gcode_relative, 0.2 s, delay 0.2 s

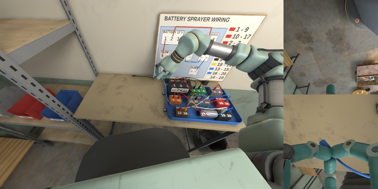R 520 -184 159, 23 40 -89, -89 -29 -36, 1, tips 0 -8 130, 9 3 133, -9 4 133. L 220 383 326, 0 0 -100, 0 -100 0, 142, tips 0 82 147, 71 -41 147, -71 -41 147. Base. Head -10 50. Camera 100 -13 530, 63 -11 -77, -17 -99 0

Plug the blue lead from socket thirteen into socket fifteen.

T1 G91 G1 X-21.5 Y-48.5 Z6.7 A0.7 B7.2 C-8.0 S0.0
